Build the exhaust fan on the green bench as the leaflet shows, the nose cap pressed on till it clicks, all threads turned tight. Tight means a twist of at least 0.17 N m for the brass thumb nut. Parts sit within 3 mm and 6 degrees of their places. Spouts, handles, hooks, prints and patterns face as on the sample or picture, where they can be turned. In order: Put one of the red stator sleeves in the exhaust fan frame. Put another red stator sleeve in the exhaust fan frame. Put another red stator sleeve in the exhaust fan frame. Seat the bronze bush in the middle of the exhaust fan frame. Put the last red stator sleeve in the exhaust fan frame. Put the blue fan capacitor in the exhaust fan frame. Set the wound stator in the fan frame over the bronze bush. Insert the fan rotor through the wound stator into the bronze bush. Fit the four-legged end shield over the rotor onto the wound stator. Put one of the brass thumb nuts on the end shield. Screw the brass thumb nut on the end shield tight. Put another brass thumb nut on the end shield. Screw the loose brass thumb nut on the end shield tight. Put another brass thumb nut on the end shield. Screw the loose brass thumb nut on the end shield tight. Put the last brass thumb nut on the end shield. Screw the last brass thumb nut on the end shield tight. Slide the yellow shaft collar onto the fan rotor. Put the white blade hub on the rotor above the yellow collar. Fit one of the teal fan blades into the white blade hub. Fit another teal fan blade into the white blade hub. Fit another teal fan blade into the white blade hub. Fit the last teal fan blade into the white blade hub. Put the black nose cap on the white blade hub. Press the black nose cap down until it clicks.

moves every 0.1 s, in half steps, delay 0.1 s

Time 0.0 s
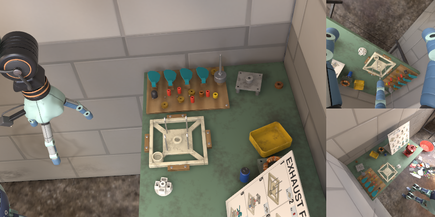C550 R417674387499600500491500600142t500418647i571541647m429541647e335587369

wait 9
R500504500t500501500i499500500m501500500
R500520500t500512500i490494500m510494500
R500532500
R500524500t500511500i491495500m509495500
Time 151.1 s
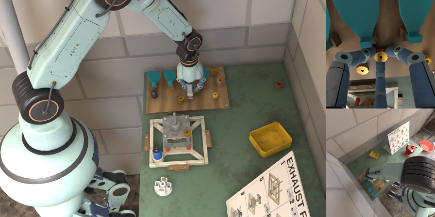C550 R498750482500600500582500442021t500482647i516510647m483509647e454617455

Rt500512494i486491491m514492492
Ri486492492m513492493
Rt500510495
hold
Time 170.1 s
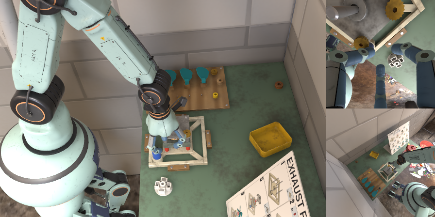C550 R475730413501600500528500404036t500481643i526515646m474515647e428593424

R512500525t500487504
R535500508t500485504
R551500498t500492501
R552500497t500499500
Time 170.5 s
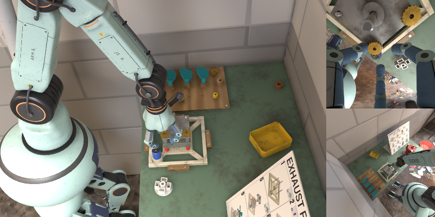C550 R477730417500600499528499404049t500462648i526515646m474515647e431595424

R525500516t500505499
R490502534t500507499
R469502529t500507499
R464502512500494500500
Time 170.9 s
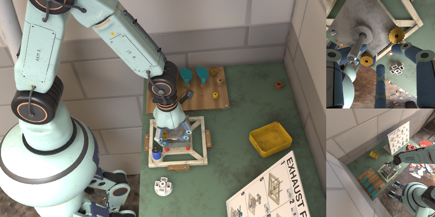C550 R480730421500600499528499404046t500466647i526515646m474515647e431595426

R477500502500468500500
R492500501500438500500
R500500500500424500500
R502500499500426500500
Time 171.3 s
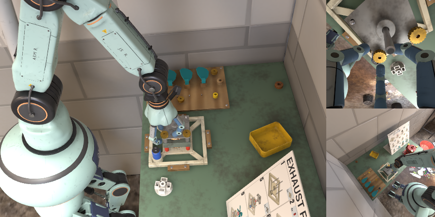C550 R476730422501600500557499418044t500470647i526515646m474515647e429594426

R500500500500454500500
hold
hold
hold
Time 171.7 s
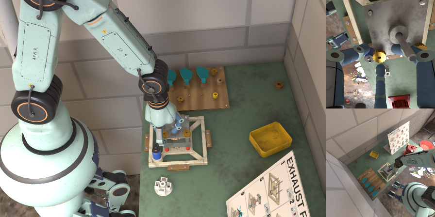C550 R476730422501600500577499436044t500470647i526515646m474515647e429594426

Rt500506500i496498500m505497500
hold
Rt500506500i496497500
Rt500506500i496497500m505497500
Rt500506500i496497500m505497500
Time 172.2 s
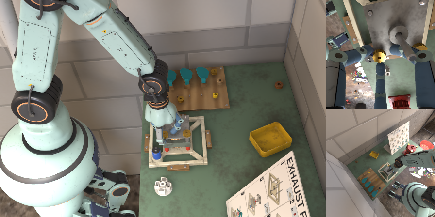C550 R476730422501600500577499436033t500476647i522513646m479512647e429594426

Rt500506500i496498500m505497500
Ri496498500m505497500
Rt500500499i496498500m501500499
Rt500500499i496498500
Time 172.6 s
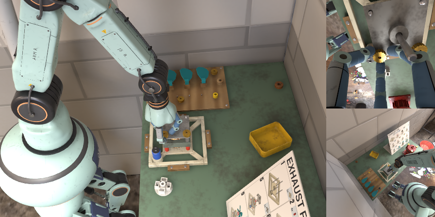C550 R476730422501600500577499436024t500480648i518510647m483510648e429594426

Ri496498500m500500499
Ri496498500
Ri496497500
Rt500504498i496498498m504498498
Rt500512495i488493492m514492493
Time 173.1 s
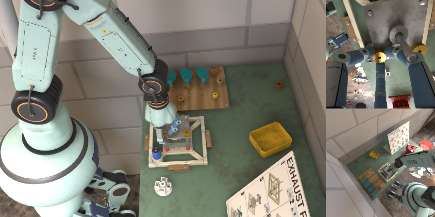C550 R476730422501600500577499436020t500481646i513507646m483509646e429594426

Rt500515493i483490489m518490490
hold
R500500500500512500500
R500500500500534500500
R500498500500550500500i484491491
R500498500500556500500i483492490m516489491
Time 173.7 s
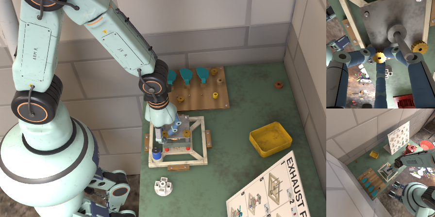C550 R476730422501600500565499424018t500482646i513506646m485510646e429594426

R500498500500556500500
R500498500500556500500t500513494i480495489m514485490
R500498500502556499500t500514493i477496487m515483489
R500498500502556499500t500516492i474496486m516480487
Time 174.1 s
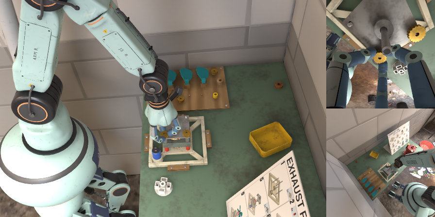C550 R476730422500600499528499404017t500483646i514503646m488513645e429594426

R500498500500556500500t500517491i473496485m516478486
R500498500500558500500i473497485
R500498500500550500500i473498485m516477486
R498498501500534500500
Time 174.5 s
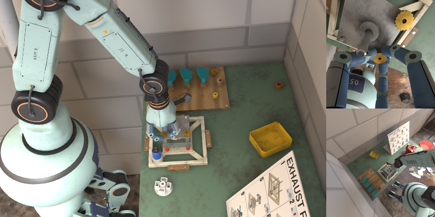C550 R476731422500600500486500401017t500483645i514502645m488514645e430594426

R498498501500522500500i472499485m515475486
R498498501500520500500
R498498501500520500500i472501485m514474486
R500500500500498500500
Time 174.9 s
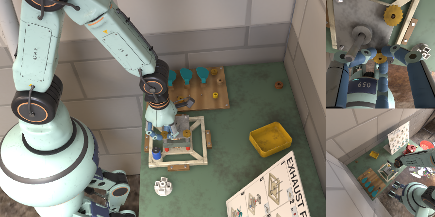C550 R476731422500600499470500405017t500483645i514502645m488514645e429594426

Rt501516492i471502485m513473485
hold
Rt501516492i471503485m514472485
hold
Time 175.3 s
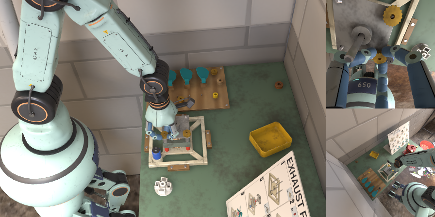C550 R477731422500600499473500404017t500483645i513503645m486513646e430594426

Rt501513494i476501488m513477488
R498498501t500505498i491499497m506493497
Rt500499500i501500500m500501500
R498496501t500497500i502502500m497501500
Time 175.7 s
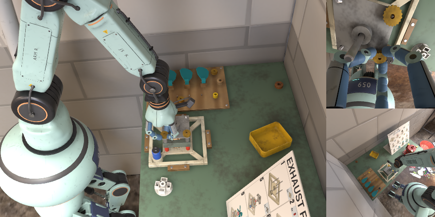C550 R476730422500600500473500404019t500482646i515503646m487514646e429594426

Rt500495500i503503500m495501500
R500496500t500494500i506507500m493500500
R500498500i507509500m494499500
Ri505507500m497498500
